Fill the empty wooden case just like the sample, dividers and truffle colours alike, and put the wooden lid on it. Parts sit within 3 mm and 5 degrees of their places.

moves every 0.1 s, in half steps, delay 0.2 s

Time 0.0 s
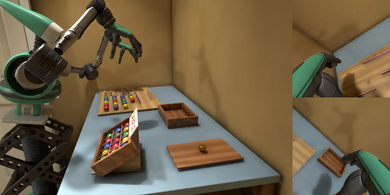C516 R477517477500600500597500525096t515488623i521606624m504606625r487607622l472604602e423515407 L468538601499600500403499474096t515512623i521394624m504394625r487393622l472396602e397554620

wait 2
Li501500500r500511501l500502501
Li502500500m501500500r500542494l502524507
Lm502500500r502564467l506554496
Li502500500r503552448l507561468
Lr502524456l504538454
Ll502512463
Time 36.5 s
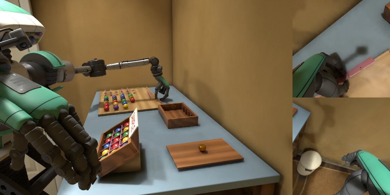C516 R465540310500600500598500479096t515488623i521606624m504606625r487607622l472604602e366526298 L515589549460591492411459482019t515470625i523436626m506436626r490460566l479461560e429538538

Lt500495500i500506500m500506500
Lt500495500i500506500m500499500
L500498500t500495500i500501500
Lt500495499
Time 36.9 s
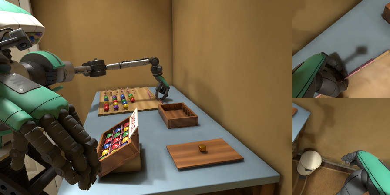C516 R465540310500600500598500479096t515488623i521606624m504606625r487607622l472604602e366526298 L515589549460591492411459482007t515463625i524443626m507441626r490460566l479461560e429537538

Lt500497499i499505499m500503499
Lt500495498i499507498m500506498r500500498l500500498
Lt501492497i499509498m499507498r500500497l501500497
Li499508497
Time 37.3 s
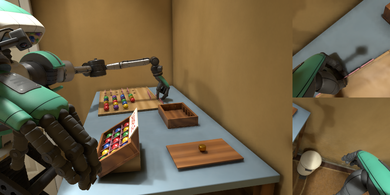C516 R465540310500600500598500479096t515488623i521606624m504606625r487607622l472604602e366526298 L515589549460591492411459482003t515460624i524443626m506441625r490460566l479461560e429537538

Lt501492497r500500497l501499497
Lm500503499r500500497
Lr500500497l500500498
L498498500500500498500r500500497l500500498
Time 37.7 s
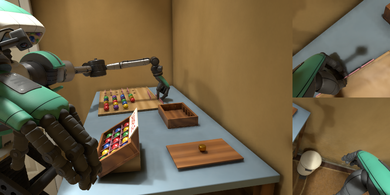C516 R465540310500600500598500479096t515488623i521606624m504606625r487607622l472604602e366526298 L515589549460591492410459482000t515459624i525444626m506444625r490460563l479460556e429537538

L496488501502500489500
L494478499505500478500r500499497l500499498
L494470499506500472500
L492470500505500470500
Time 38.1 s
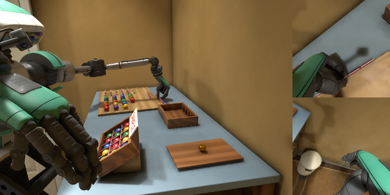C516 R466541310500600500598500479096t515488623i521606624m504606625r487607622l472604602e366526298 L515588549464593493409464482000t515458623i525444626m506444625r490460559l479460554e425537541

L494472499505500468500m500504498r499499498l500499498
L494474499505500470500
L496474499506500472500
L496478499504500474500r500498499
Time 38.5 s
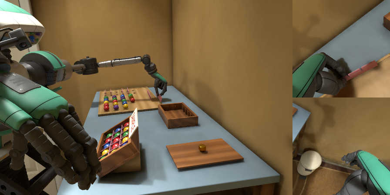C516 R465540310500600500598500479096t515488623i521606624m504606625r487607622l472604602e366526298 L515583549485599497403485481000t515458623i524446625m506444625r490459557l478459552e412533548

L496486499502500483500
hold
hold
hold
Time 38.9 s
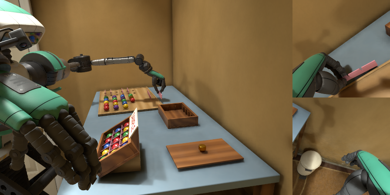C516 R465540310500600500598500479096t515488623i521606624m504606625r487607622l472604602e366526298 L515579549500600500402500481000t515458623i524446625m506444625r490457556l478458551e406531550

L501480496
L502462483
L505462452501500498500
L510474420
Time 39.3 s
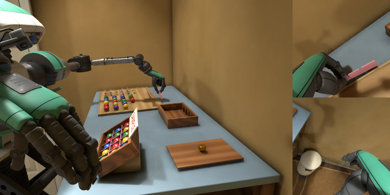C516 R465540310500600500598500479096t515488623i521606624m504606625r487607622l472604602e366526298 L515577549500600500402500480000t515458623i524446625m506444625r490457556l478458551e406531550

L515484398503498497500
L517488389
L516492385503498497500
L516496385503500497500
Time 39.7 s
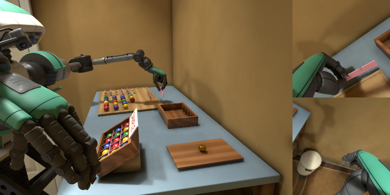C516 R465540310500600500598500479096t515488623i521606624m504606625r487607622l472604602e366526298 L517572532502600502402502480000t515458623i524446625m506444625r490457556l478458551e412533548

L516500385503500497500
L514502386503500497500e556514468
L514506386
L515508388503500497500
